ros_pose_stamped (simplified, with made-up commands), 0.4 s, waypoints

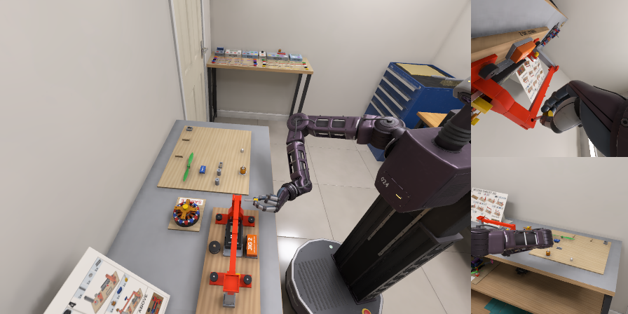R 542 -87 1001, 97 -24 9, 23 97 9, 6, tips 12 29 104, 19 45 105, 4 50 105, -8 37 47, -19 35 42. Base. Camera 728 346 1614, -17 -73 -66, -98 19 4
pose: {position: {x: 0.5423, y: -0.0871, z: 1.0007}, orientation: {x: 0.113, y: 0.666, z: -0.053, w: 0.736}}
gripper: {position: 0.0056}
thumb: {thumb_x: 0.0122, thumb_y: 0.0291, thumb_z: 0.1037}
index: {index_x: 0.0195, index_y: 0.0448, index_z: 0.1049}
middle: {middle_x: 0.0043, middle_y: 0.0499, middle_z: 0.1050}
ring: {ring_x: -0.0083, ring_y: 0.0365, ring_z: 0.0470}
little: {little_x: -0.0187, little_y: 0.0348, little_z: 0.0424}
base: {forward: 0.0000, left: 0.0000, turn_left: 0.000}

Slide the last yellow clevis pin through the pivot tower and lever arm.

pose: {position: {x: 0.5498, y: -0.0906, z: 0.9987}, orientation: {x: 0.110, y: 0.663, z: -0.051, w: 0.739}}
gripper: {position: 0.0000}
thumb: {thumb_x: 0.0109, thumb_y: 0.0390, thumb_z: 0.1003}
index: {index_x: 0.0199, index_y: 0.0438, index_z: 0.1052}
middle: {middle_x: 0.0048, middle_y: 0.0421, middle_z: 0.1019}
ring: {ring_x: -0.0084, ring_y: 0.0357, ring_z: 0.0466}
little: {little_x: -0.0177, little_y: 0.0341, little_z: 0.0431}
base: {forward: 0.0001, left: -0.0001, turn_left: 0.000}
